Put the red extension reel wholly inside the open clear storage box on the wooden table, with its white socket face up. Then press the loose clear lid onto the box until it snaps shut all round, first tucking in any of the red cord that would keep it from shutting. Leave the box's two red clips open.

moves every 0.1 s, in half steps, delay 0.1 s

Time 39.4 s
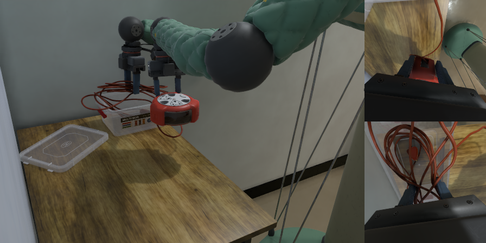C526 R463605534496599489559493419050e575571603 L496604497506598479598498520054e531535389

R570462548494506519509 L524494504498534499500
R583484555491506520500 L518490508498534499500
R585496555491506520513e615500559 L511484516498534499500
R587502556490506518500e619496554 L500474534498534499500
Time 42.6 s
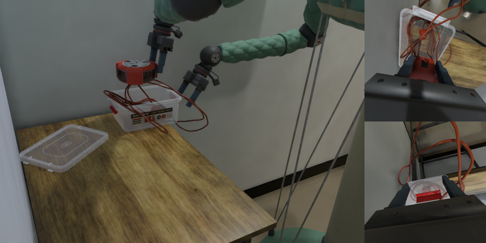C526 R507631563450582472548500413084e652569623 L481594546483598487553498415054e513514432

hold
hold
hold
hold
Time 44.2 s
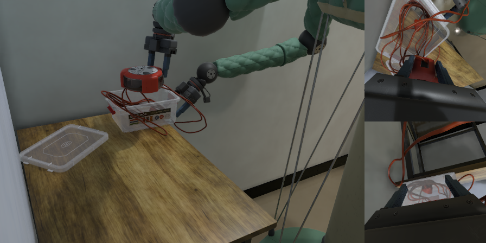C526 R494639556432564465546500411096e649576612 L483595533491598480588499453054e517522423

R483496480 L489502456499436502500e514524490
R483496480 L485504451498432499500e515528486
R483498480500498500500 L484510446498428499500e519532481
R485498480 L481512441499428502500e521532475
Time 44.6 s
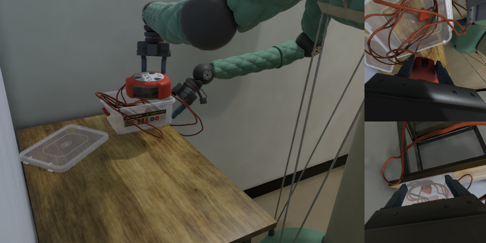C526 R490639552433564464547499412096e645578610 L480597523502598478600498502054e521528417

R485496480 L483514437499428502500e523532470
R487496481 L483518429498426499500e526534464
R489496484500498500500 L485522425498428499500e529534463
R493496489 L488526420497428501500e533534456
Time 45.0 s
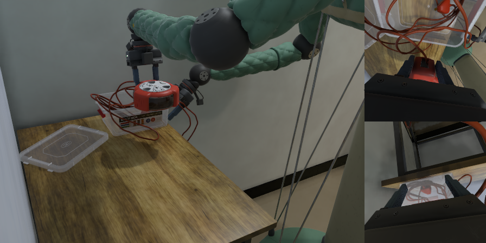C526 R487639549433564463548499412096e642579608 L476602509513598482584499554054e527536407

L492530422499428502500e535534452
L498532422500430500500
L502532418498434499500
L505530422498438499500
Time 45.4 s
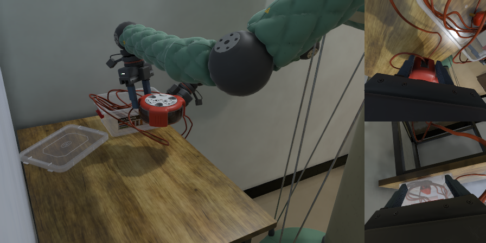C526 R486639548433564463548499412096e641579608 L475610493519598491546499589054e536544394

L507526427500440500500
L509522434501444498500
L511516442501448498500e535520465
L509510454499456497500e528514471
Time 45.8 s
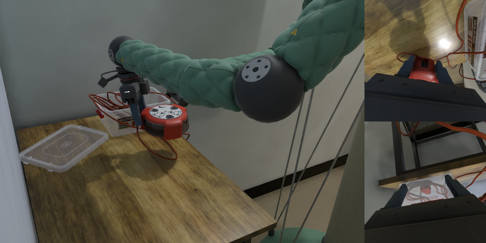C526 R486639548433564463548499412096e641579608 L476615479521598500505499600054e547550383

L507504465498462499500e523512480
L505500478501476498500e513510492
Le501502503
hold
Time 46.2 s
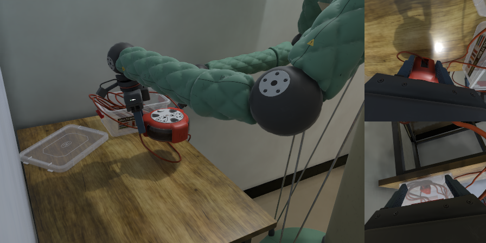C526 R486639548433564463548499412096e641579608 L477616474521598504487499599054e551552379

hold
hold
hold
R503496497 L503494497501500498500
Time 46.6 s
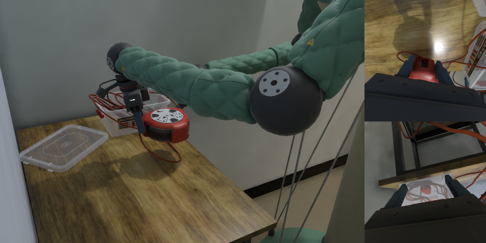C526 R486639548433564463548499412096e641579608 L477616474521598504487499599054e551552379

hold
L503496499
hold
hold
